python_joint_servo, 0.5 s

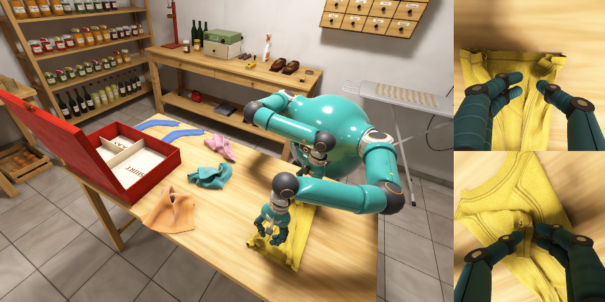R joints 132 21 -74 95 102 -91 22, 365 137 62, 0 0 -100, 15 99 0, 18, tips 0 -18 146, 12 17 147, -12 17 147. L joints 116 55 -68 73 -92 96 -25, 639 184 52, 7 4 -100, 36 -93 -1, 19, tips 0 18 146, 12 -17 146, -12 -17 147. Torso joints 336. Base. Camera 1008 364 714, -51 -58 -63, -77 63 5
right.servo_j([2.308, 0.367, -1.285, 1.657, 1.773, -1.584, 0.385])
right.gripper.move(0.018)
right.move_thumb(0.000, -0.018, 0.146)
right.move_index(0.012, 0.017, 0.147)
right.move_middle(-0.012, 0.017, 0.147)
left.servo_j([2.025, 0.955, -1.193, 1.278, -1.605, 1.680, -0.430])
left.gripper.move(0.019)
left.move_thumb(0.000, 0.018, 0.146)
left.move_index(0.012, -0.017, 0.146)
left.move_middle(-0.012, -0.017, 0.147)
torso.move(0.336)
base.move(0.000, 0.000, 0.000)

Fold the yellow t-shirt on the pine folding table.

right.servo_j([2.315, 0.389, -1.241, 1.625, 1.791, -1.645, 0.124])
right.move_thumb(0.000, -0.019, 0.145)
left.servo_j([2.039, 1.013, -1.169, 1.330, -1.571, 1.720, -0.299])
left.gripper.move(0.018)
left.move_index(0.012, -0.018, 0.146)
